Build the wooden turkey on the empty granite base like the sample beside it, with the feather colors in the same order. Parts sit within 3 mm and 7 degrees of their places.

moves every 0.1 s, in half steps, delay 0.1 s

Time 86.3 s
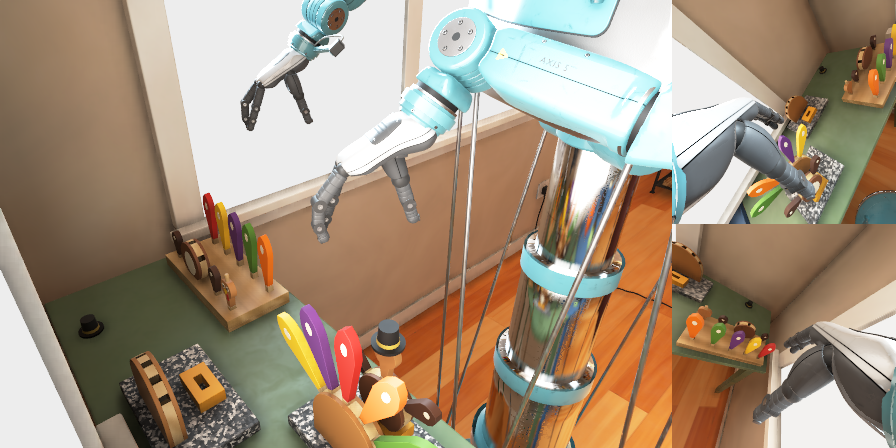C530 R469568479500600500403500476096t515488623i521606624m504606625e545477509 L507567375500600500597500524096t515512623i521394624m504394625e577522323

hold
R512506497500498500500 L500500490500506500500t500494501i500506501m500506500
R533514492500496500500 L500498473500512500500t500489501i500511501m500512500
R556526485500494500500 L495498454500522500500t500489501i500512501m500512500
R576534479500492500500 L484500441500530500500t500487500i500512500m500512500
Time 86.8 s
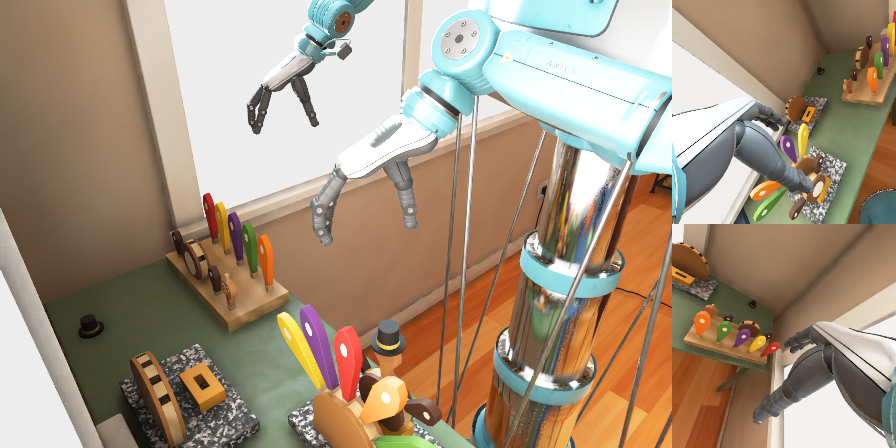C530 R474570478500600500404500474096t515488623i521606624m504606625e548477509 L507567372500600500598500518087t515504624i521403626m504402625e578522320

R587540477500492500500 L473500433500534500500t500488500i500511500m500512500
R590542477500492500500 L468500429500536500500t500488500i500511500m500512500
R591542478500490500500 L474500428500536500500t500487500i500511500m500512500
R592542476500490500500 L482502427500536500500t500495500i500502500m500501500e485460406
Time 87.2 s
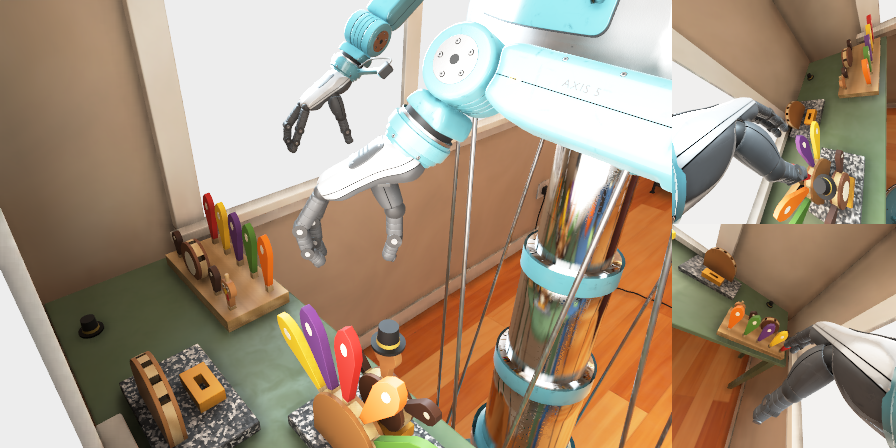C530 R492579473500600500405500468096t515488623i521606624m504606625e561483507 L502567357500600500600500492059t515490624i521417626m504416625e575519303

R591542475500490500500 L503500430500536500500t501484498i500509499m500504499
R591544475500490500500 L527500437501536498500t500499500i500503500m500504500
R592544476500490500500 L550502453501534498500t500495500i500506500m500504500
R594542478500490500500 L567502470500534500500t501485497i500512498m500509499
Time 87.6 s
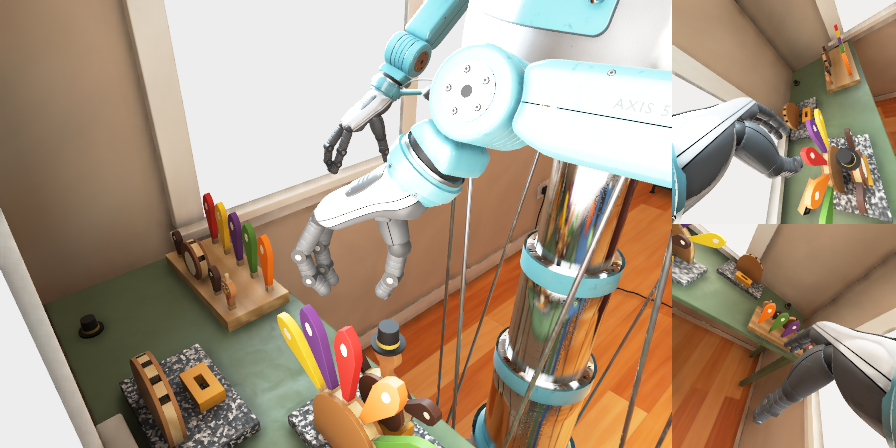C530 R512588468500600500408500461096t515488623i521606624m504606625e575487502 L504567343500600500594500466042t516480624i521424625m504422625e575510283

R593542479500492500500 L576502482500536500500t500502500i500499500m500501500
R591542478500492500500 L575500486500536500500
R591544475500490497500 L571502488501534498500i500493501
R591542475500490497500 L564502488501530498500
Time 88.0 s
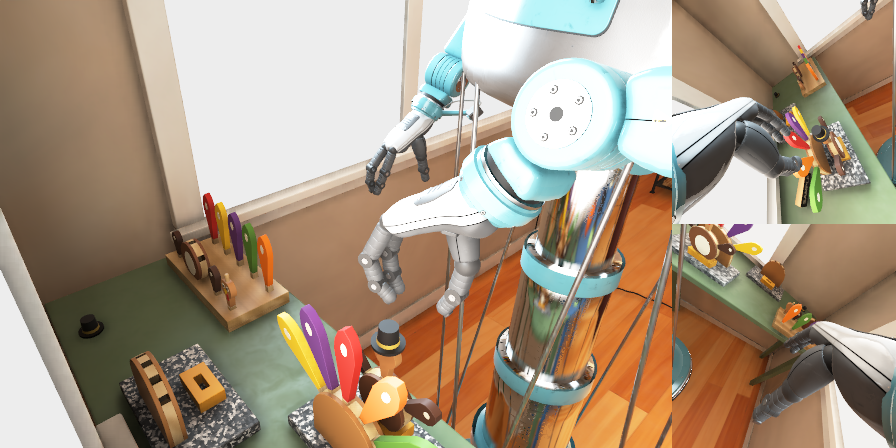C530 R532597463500600500411500455096t515488623i521606624m504606625e588490495 L520567339499600500582500443040t516480624i521425625m504424625e583501271

R586540479500492500500 L549500484501522498500
R576536482500492500500 L537498480500512500500
R562528484500494500500 L522498484500506500500
R544520488 L509500492
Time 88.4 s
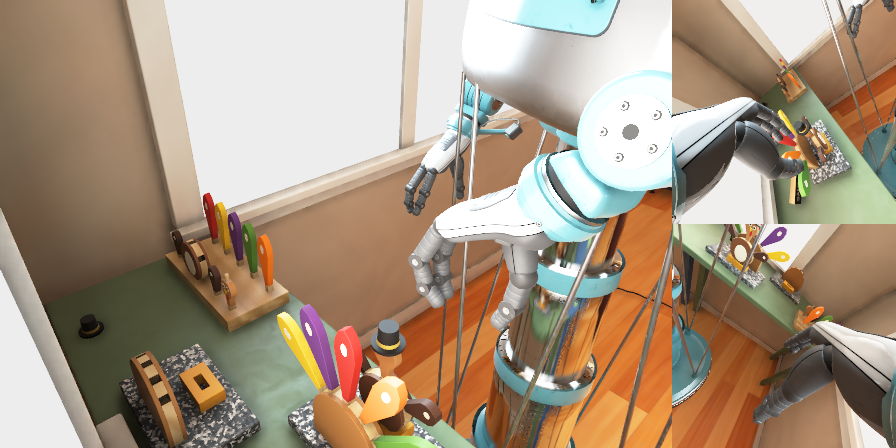C530 R549605459500600500414500449096t515488623i521606624m504606625e596493487 L530567335499600500573500432044t515483624i521424625m504424625e587494264

R526512495
hold
hold
R500500500
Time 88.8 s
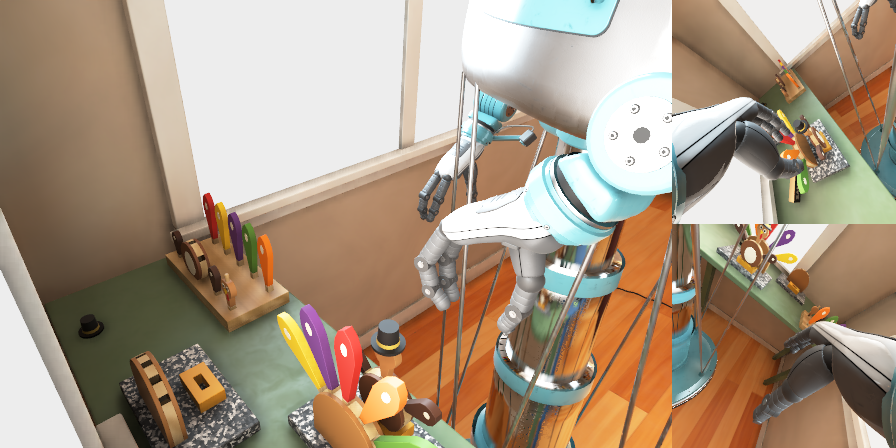C530 R554608457500600500414500448096t515488623i521606624m504606625e599494483 L530567335500600500573500431044t515483624i521424625m504424625e588492263

hold
B500499499
B502495496
B504487489
B506477481
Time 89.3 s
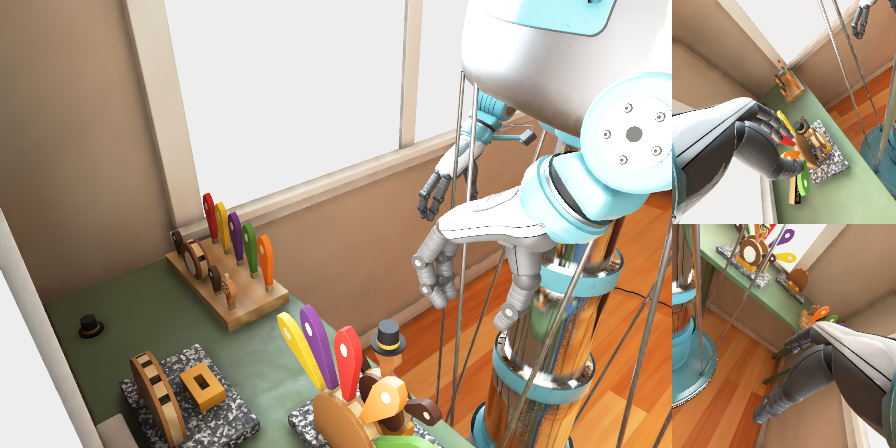C530 R554607459500600500414500449096t515488623i521606624m504606625e599494484 L529567336500600500572500431044t515483624i521424625m504424625e586493264

B509468474
B511461468
B513454462
B514448457
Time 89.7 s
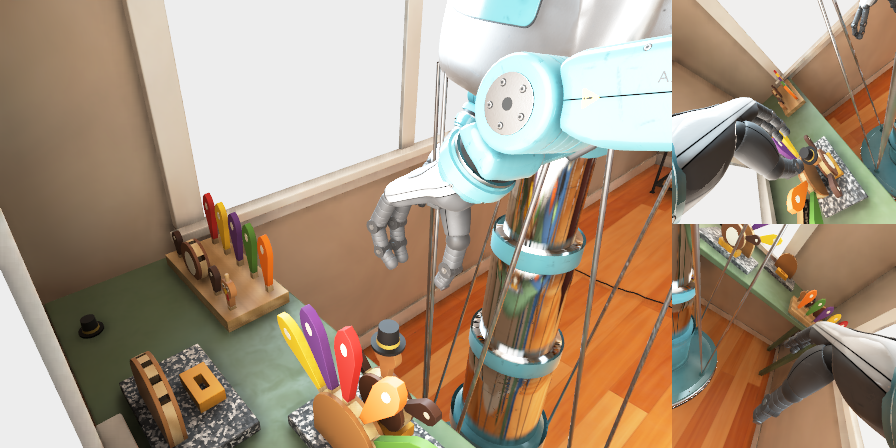C530 R553607475500600500410500457096t515488623i521606624m504606625e600494494 L518567355500600500566500425044t515483624i521424625m504424625e571493276

L500500503 B515443453
B516439450
B516437448
B516435447
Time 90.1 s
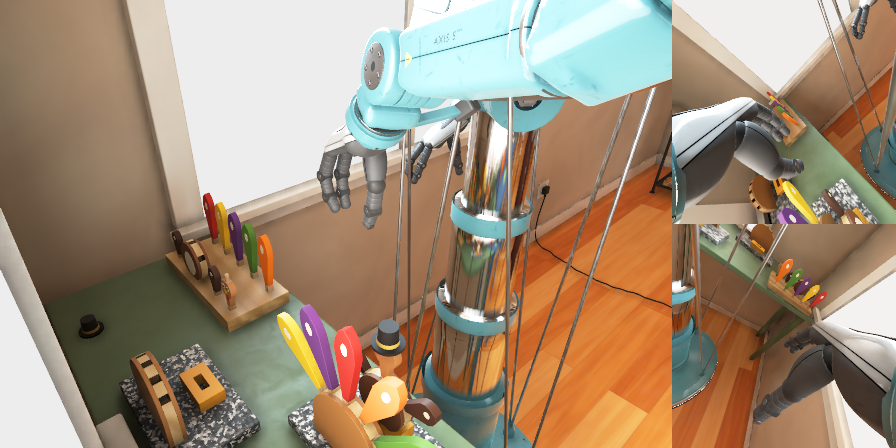C530 R555608501500600500404500471096t515488623i521606624m504606625e604494513 L502567388500600500554500416044t515483624i521424625m504424625e543493301

B516435447
B516437448
R500500500 B516440450
B515443453
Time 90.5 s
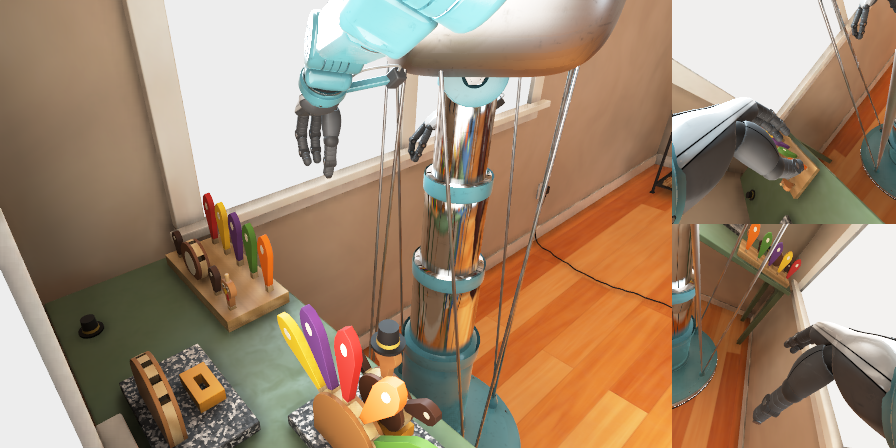C530 R561608530500600500401500487096t515488623i521606624m504606625e612494534 L490567428500600500539500408044t515483624i521424625m504424625e517493335

B514448457
B512455462
B510462468
B508469474
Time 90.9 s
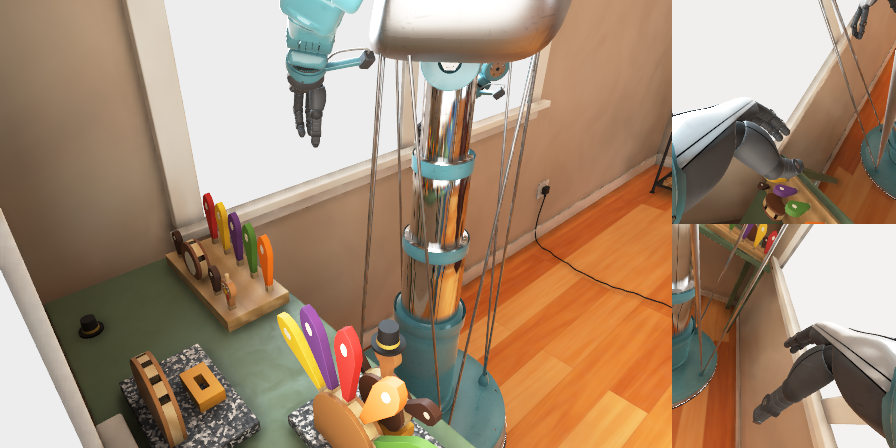C530 R570608552500600500400500500096t515488623i521606624m504606625e621494550 L486567459500600500527500404044t515483624i521424625m504424625e500493365

B507477481
B505486489
B502495496
hold
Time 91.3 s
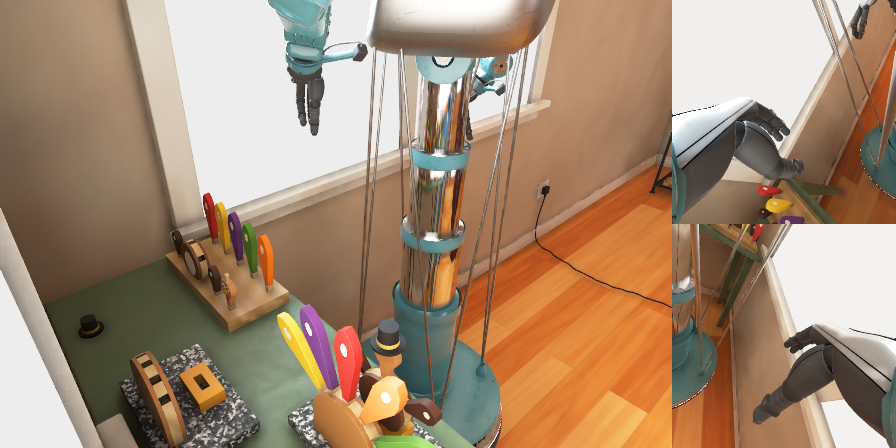C530 R574608560500600500400500505096t515488623i521606624m504606625e625494556 L485567472500600500522500402044t515483624i521424625m504424625e493493380

hold
hold
hold
hold
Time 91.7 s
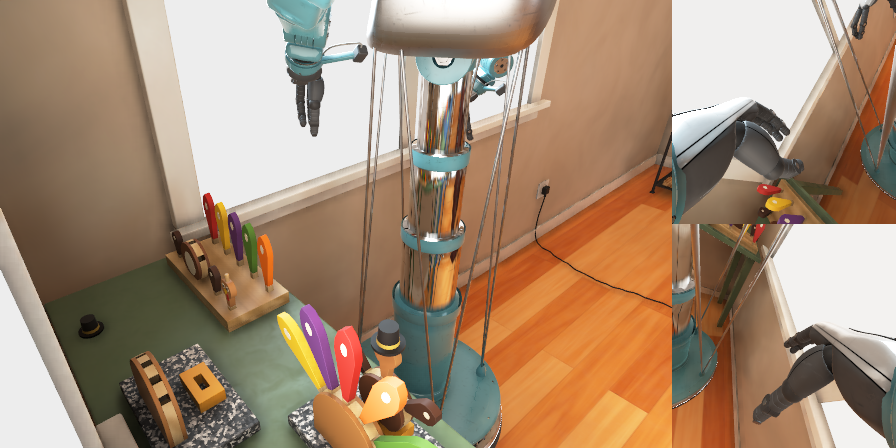C530 R574607559500600500400500505096t515488623i521606624m504606625e625494556 L485567471500600500522500402044t515483624i521424625m504424625e493493380

hold
hold
hold
hold
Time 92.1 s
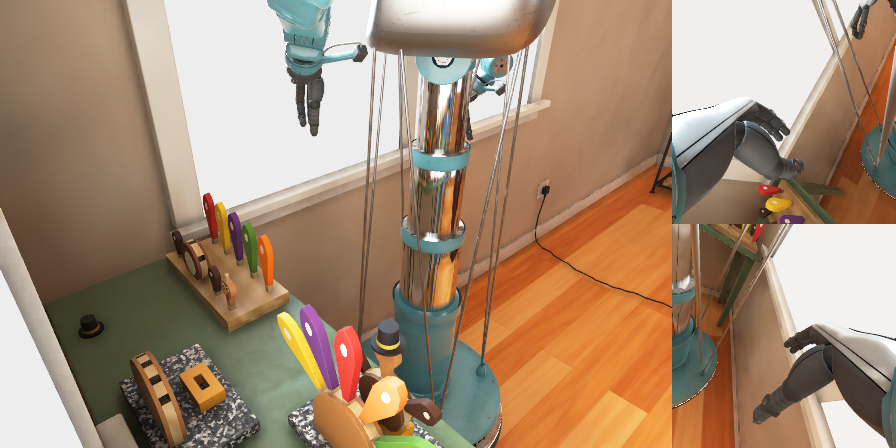C530 R574607559500600500400500505096t515488623i521606624m504606625e625494556 L485567471500600500522500402044t515483624i521424625m504424625e493493380

hold
R500506500 L500506500
R500516500e500516500 L500516500e506520499
R500528500e502528501 L500528500e510536497
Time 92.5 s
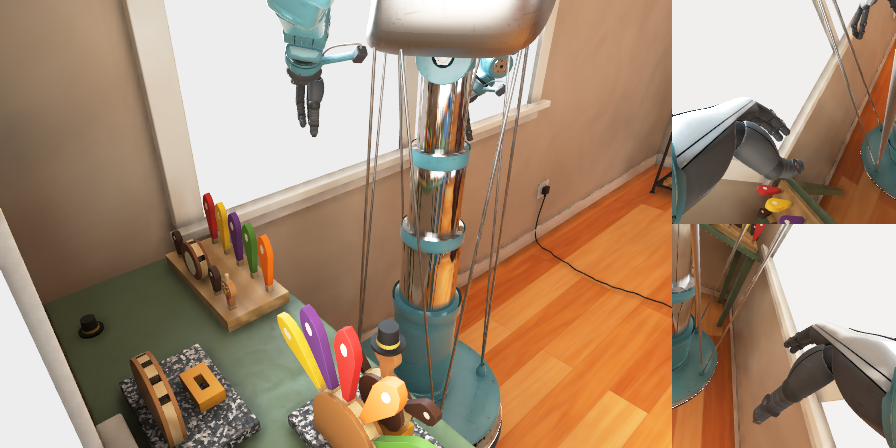C530 R573608560500600500400500505096t515488623i521606624m504606625e625494556 L485568471500600500522500402044t515483624i521424625m504424625e493493380

R500538500e502538501 L500538500e508544499
R501546498e497544500 L500546500e507546500
R500552500e493548500 L500552500e509550502
R500546500e494544501 L500548500e507546500
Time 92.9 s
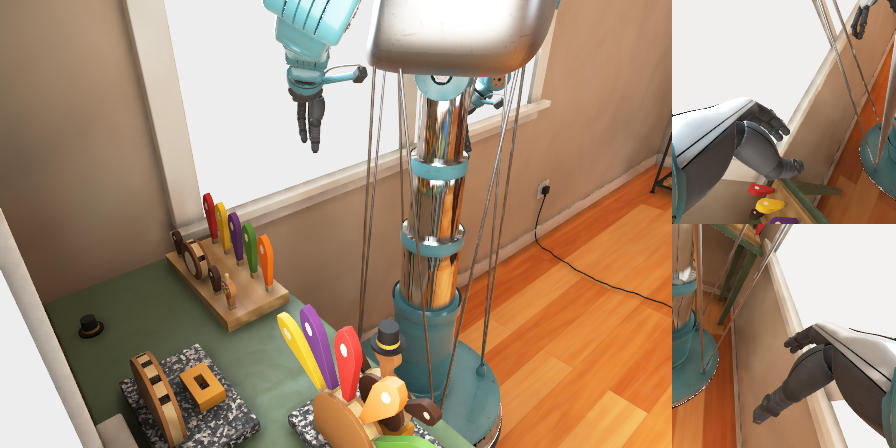C530 R574618560500600500400500505096t515488623i521606624m504606625e625502556 L485577471500600500522500402044t515483624i521424625m504424625e495502380

R500540500e497540500 L500542500e504542501
R500538500e500538500 L500536500e503540500
R500540500e499540502 L500538500e503542500
R500542500e499540502 L500542500e503544500
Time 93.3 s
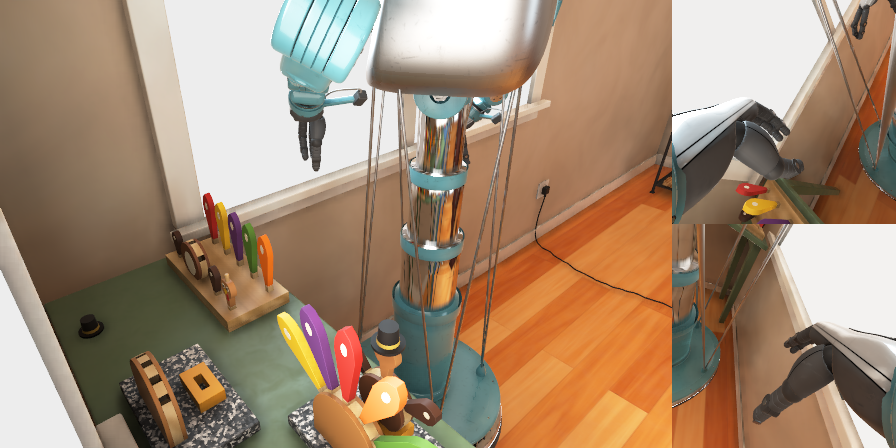C530 R574627560500600500400500505096t515488623i521606624m504606625e624511556 L485586471500600500522500402044t515483624i521424625m504424625e496511380

R500542500e497542500 L500544500e503544500
R500540500e500540500 L500540500e503542500
R500540500e500540500 L500540500e503542500
R500540500e497540500 L500540500e503544500
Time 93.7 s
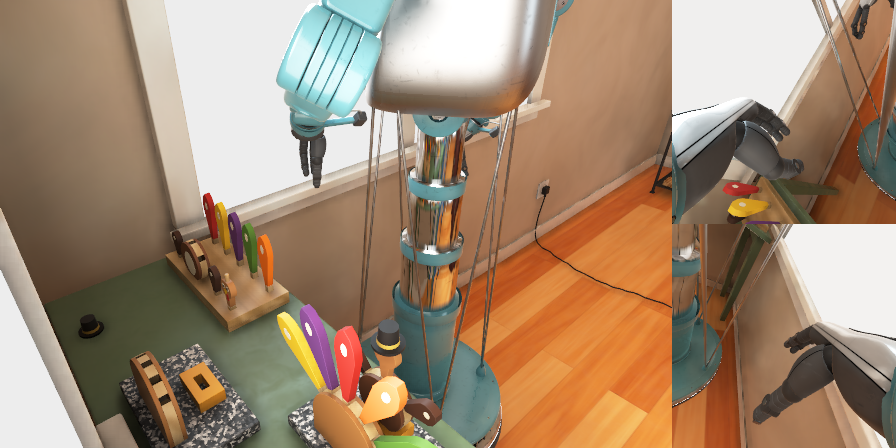C530 R574636559500600500400500505096t515488623i521606624m504606625e623520557 L485595471500600500522500402044t515483624i521424625m504424625e497521380

R500540500e497540500 L500540500e503542500
R500540500e497538500 L500540500e501542498
R500540500e497540500 L500540500e501542498
R500540500e497538500 L500540500e503542500
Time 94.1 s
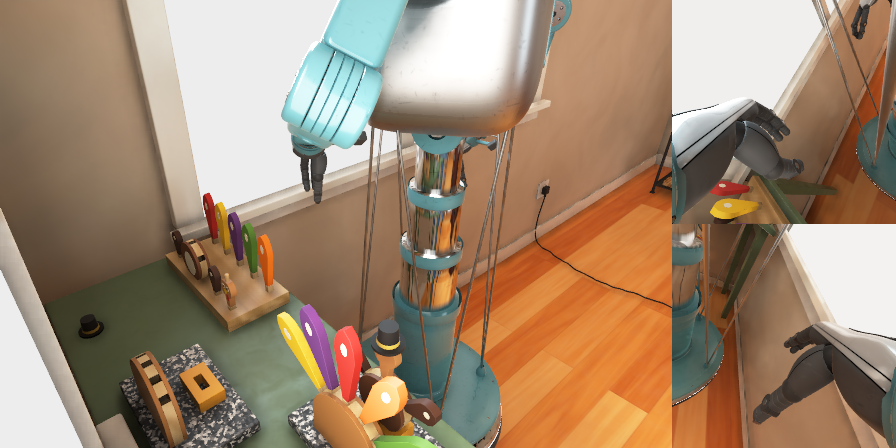C530 R574644559500600500400500505096t515488623i521606624m504606625e623529557 L485604471500600500522500402044t515483624i521424625m504424625e497530380

R500538500e497538500 L500538500e503542500
R500538500e497538500 L500538500e503542500
R500534500e502534501 L500534500e501540498
R500524500e504526501 L500524500e501536496
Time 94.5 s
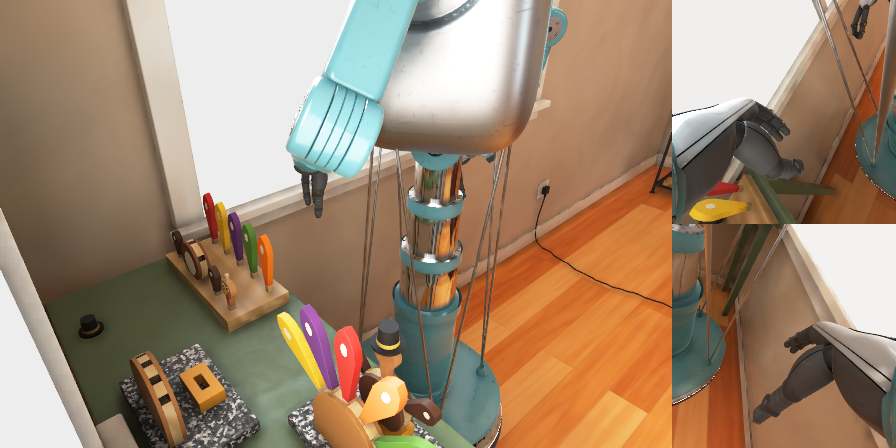C530 R574653560500600500400500505096t515488623i521606624m504606625e622537557 L485613471500600500522500402044t515483624i521424625m504424625e498539380

R499512502 L500512500e502522497
Le503506500
hold
hold
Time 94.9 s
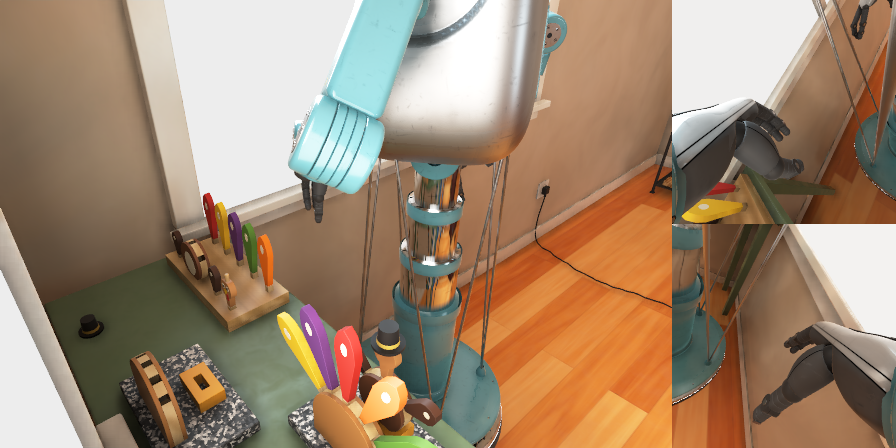C530 R573655560500600500400500505096t515488623i521606624m504606625e623540557 L485615471500600500522500402044t515483624i521424625m504424625e498544379

hold
L498498499500502500500
L488484493500508500500
L471466486500518500500
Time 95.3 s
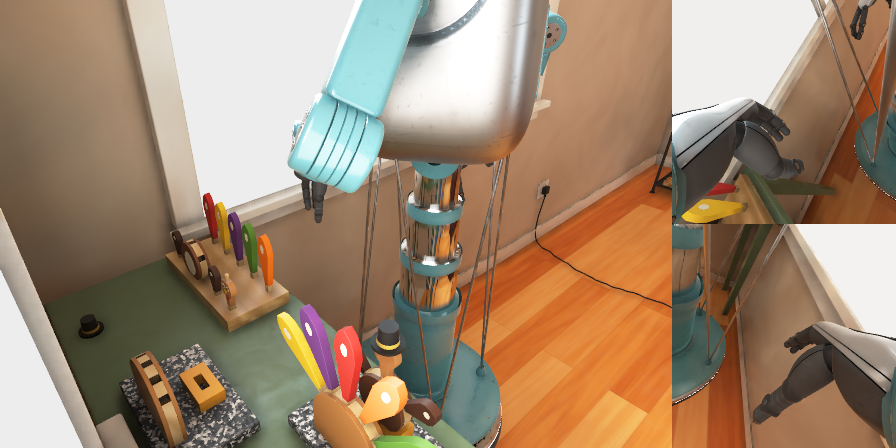C530 R573655560500600500400500505096t515488623i521606624m504606625e623541557 L485614471500600500521500402044t515483624i521424625m504424625e498543379

L451454476500528500500
L433450465498536499500
L424450461498538499500
L421452459500538500500
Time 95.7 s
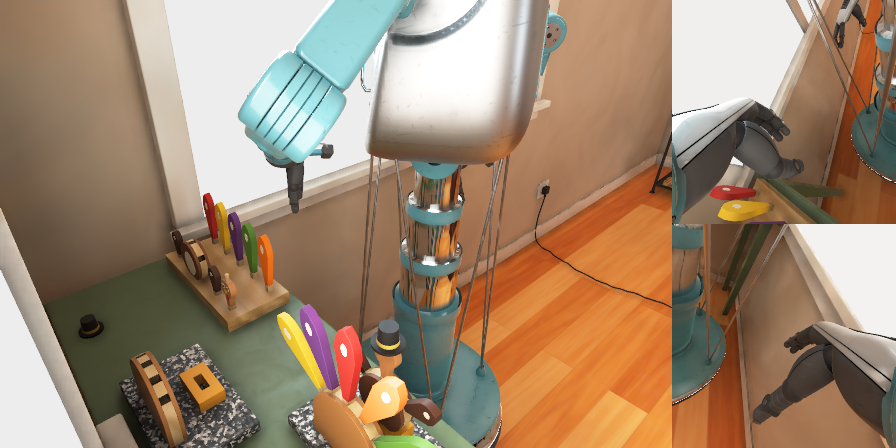C530 R573655560500600500400500505096t515488623i521606624m504606625e623541557 L473604465500600499499499400044t515483624i521424625m504424625e486532376

L421454459501540498500
L418456459501540498500
L417462461500540500500
L417468458500540500500
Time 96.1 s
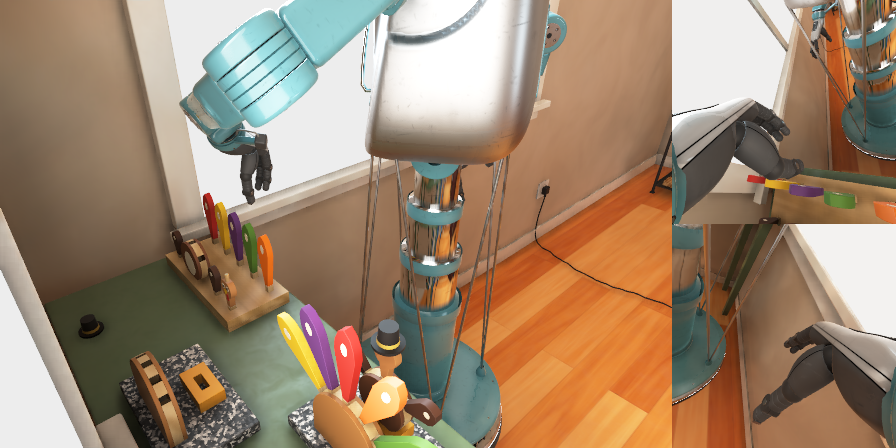C530 R573655560500600500400500505096t515488623i521606624m504606625e623541557 L456595456499600500471500404044t515483624i521424625m504424625e479521376

L415478457500540500500
L414490458500540500500
L417514458498540499500
L424538461497538500500
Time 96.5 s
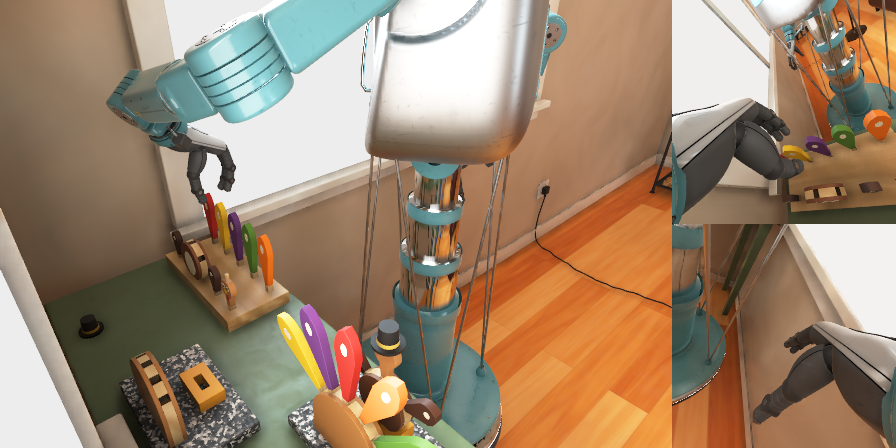C530 R573655560500600500400500505096t515488623i521606624m504606625e623541557 L437591447500600501444500417044t515483624i521424625m504424625e472522382

L446562472499536502500
L469574485499534502500
L486570492497524500500
L495554496497512500500
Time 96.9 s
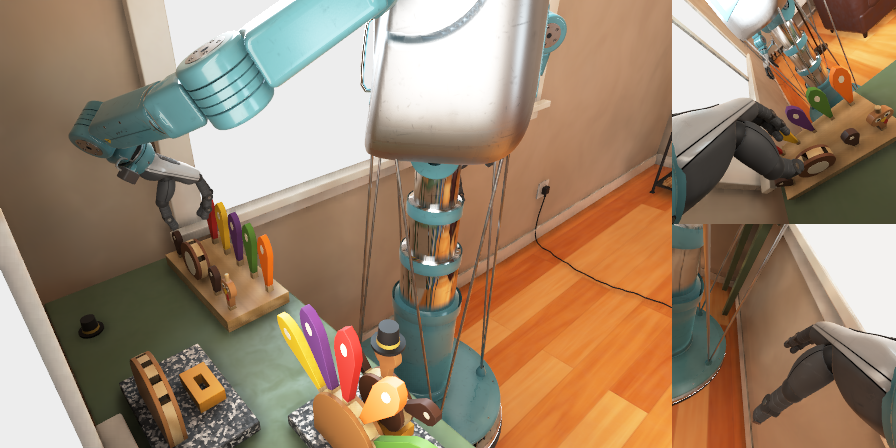C530 R573655560500600500400500505096t515488623i521606624m504606625e623541557 L427603442501600501425501434044t515483624i521424625m504424625e465529397

L500530497
L501512498499502502500
hold
hold
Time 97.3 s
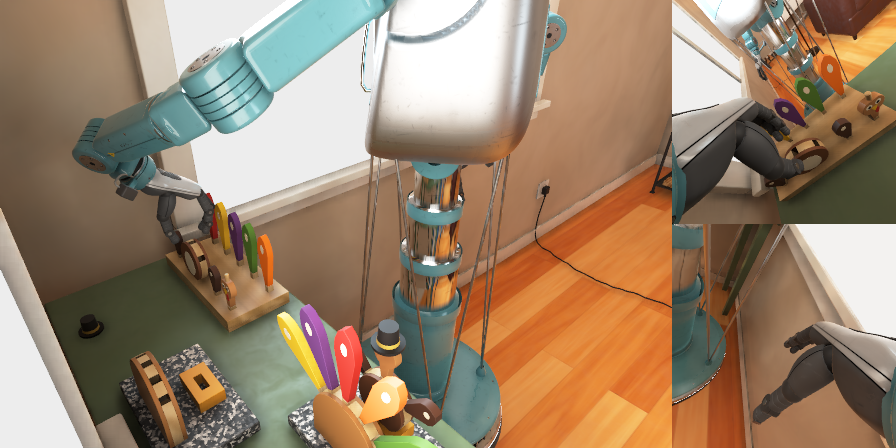C530 R573655560500600500400500505096t515488623i521606624m504606625e623541557 L427609441500600500423500437044t515483624i521424625m504424625e463532403

hold
L500500500e504508501
Le510520503
Le514526508
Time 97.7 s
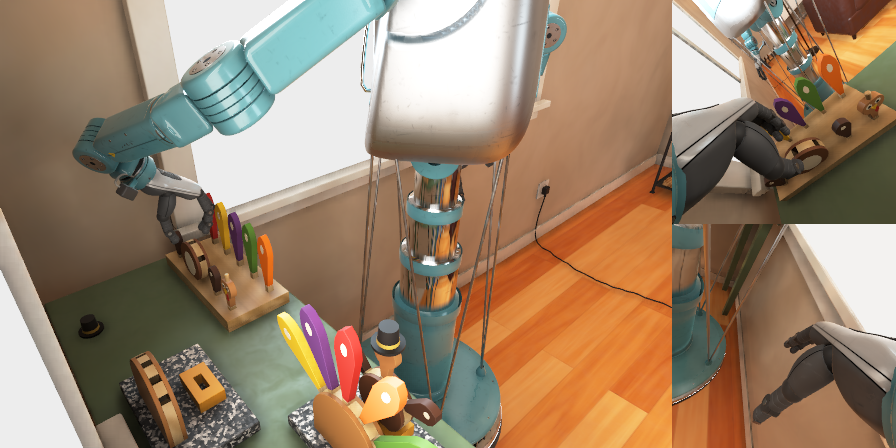C530 R573655560500600500400500505096t515488623i521606624m504606625e623541557 L427609441500600500423500437044t515483624i521424625m504424625e464533403

Le514526511
L500500500e514524511
Le513526512
Le512526514
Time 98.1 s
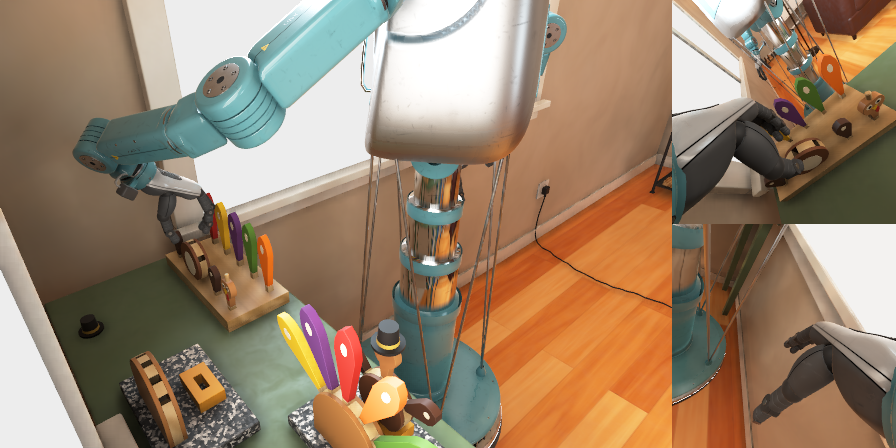C530 R573655560500600500400500505096t515488623i521606624m504606625e623541557 L427609441500600500423500437044t515483624i521424625m504424625e467538405

Le511524516
hold
hold
hold
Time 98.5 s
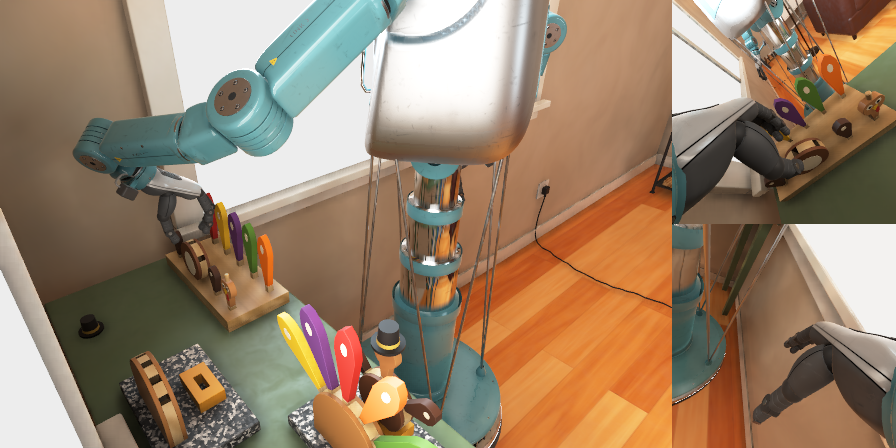C530 R573655560500600500400500505096t515488623i521606624m504606625e623541557 L427609441500600500423500437044t515483624i521424625m504424625e469543407

L498514503t500497500i500503500m500503500
L499526504t500495500i500505500m500505500
L499532504i500505500
L499530502t500496500i500505500m500505500
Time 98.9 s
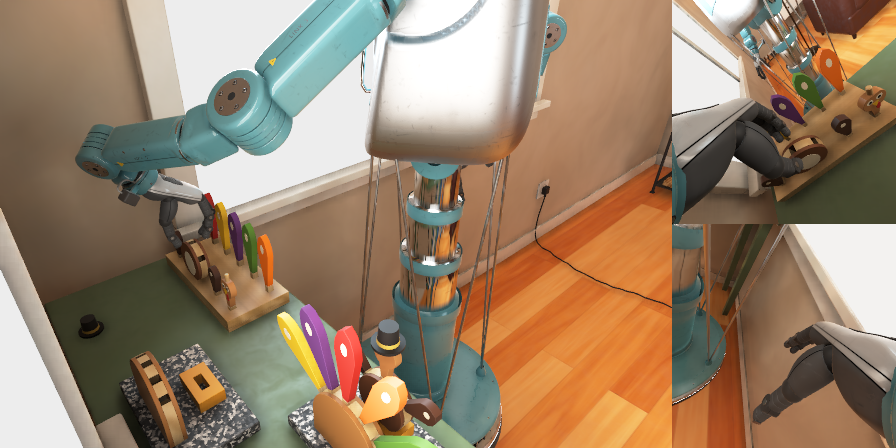C530 R573655560500600500400500505096t515488623i521606624m504606625e623541557 L427612442500600500423500437037t516479624i521427625m504427625e469543409

L499524502499502502500t500496500i500505500m500505500
L499516502i500505500m500505500
Lt499497500i500505500m500505500
L500502500t499496500i500505500m500505500
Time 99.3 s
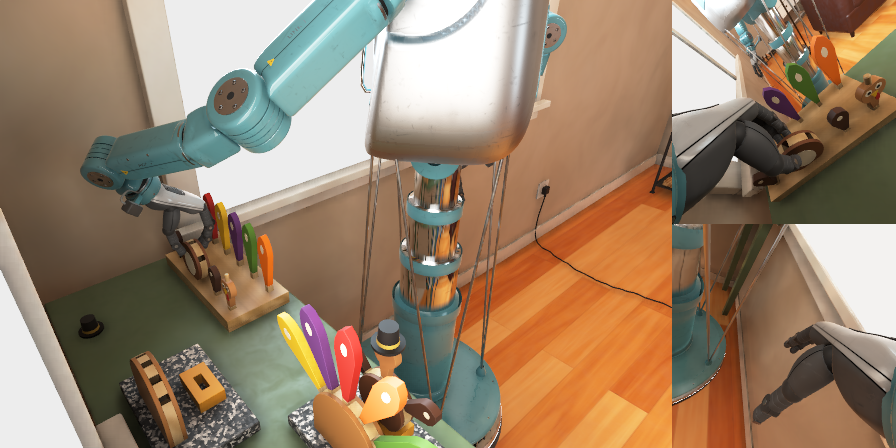C530 R573655560500600500400500505096t515488623i521606624m504606625e623541557 L427617442500600500422500437027t516475624i521433625m504433625e468544413

Li500505500m500505500
Lt500496500i500505500m500505500
Lt500498500i500502500m500500499
Lt501493498i500504498m500501499
